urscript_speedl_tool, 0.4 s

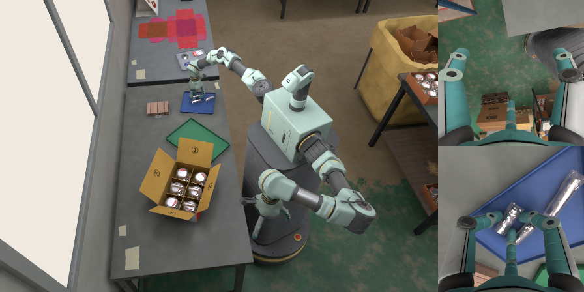R -159 1507 1619, 0 100 0, 38 0 -93, 32, tips 0 -26 146, 19 13 146, -19 12 146. L 166 1104 536, 0 100 0, -45 0 89, 142, tips 0 82 147, 71 -41 147, -71 -41 147. Base. Camera 2345, 0 78 62, 100 1 0

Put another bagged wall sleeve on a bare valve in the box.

speedl(in_tool([0.000, 0.000, 0.000, 0.00, 0.00, 0.00]), a=5) # right
rq_move(243) # right
set_thumb([0.000, 0.011, -0.003]) # right
set_index([-0.014, -0.008, -0.006]) # right
set_middle([0.014, -0.008, -0.006]) # right
speedl(in_tool([0.000, 0.000, 0.000, 0.00, 0.00, 0.00]), a=5) # left
rq_move(0) # left
set_thumb([0.000, 0.000, 0.000]) # left
set_index([0.000, 0.000, 0.000]) # left
set_middle([0.000, 0.000, 0.000]) # left
set_base([0.000, 0.000, 0.000])
